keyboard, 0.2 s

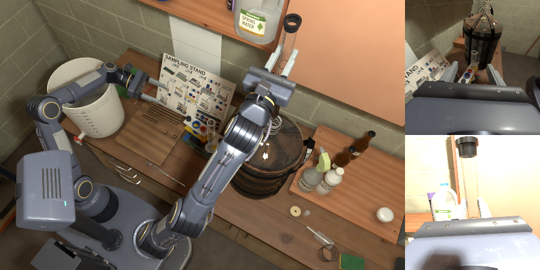R 185 547 504, 48 -23 84, 86 -5 -51, 27. L -209 1053 756, 91 29 -28, -29 1 -96, 69. Base. Camera 1448, -2 89 46, 100 2 0

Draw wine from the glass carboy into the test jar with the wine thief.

R> a11 r6 i3 q2 x27
